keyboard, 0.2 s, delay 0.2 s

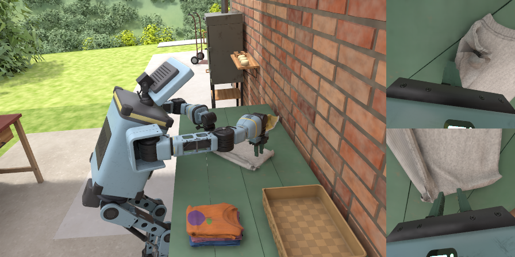R 295 875 1371, 1 100 -1, 78 0 63, 30. L 30 909 1507, 0 100 0, 76 0 64, 0. Base. Camera 1717, -4 45 89, 100 9 0

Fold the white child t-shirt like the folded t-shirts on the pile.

L> d13 r1 w11 k1 j1
